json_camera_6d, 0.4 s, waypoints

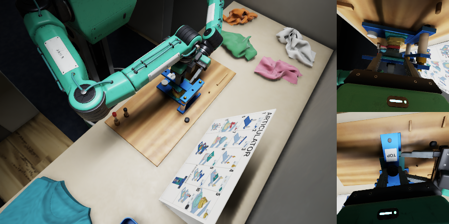R 51 -141 864, -7 49 87, 56 -70 44, 30. L 73 -156 903, -59 81 3, 78 57 -27, 65. Base. Camera 1612, 7 -49 -87
{"right": {"position": [0.051, -0.141, 0.864], "rotation": [-0.824, -0.518, 0.229, 0.562, -0.700, 0.441], "gripper": 0.030}, "left": {"position": [0.073, -0.156, 0.903], "rotation": [0.233, 0.130, 0.964, 0.777, 0.571, -0.265], "gripper": 0.065}, "base": [0.000, 0.000, 0.000]}

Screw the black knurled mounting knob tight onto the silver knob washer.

{"right": {"position": [0.050, -0.142, 0.864], "rotation": [-0.083, -0.871, 0.484, 0.994, -0.041, 0.097], "gripper": 0.000}, "left": {"position": [0.074, -0.156, 0.903], "rotation": [0.228, 0.128, 0.965, 0.779, 0.570, -0.260], "gripper": 0.055}, "base": [0.000, 0.000, 0.000]}
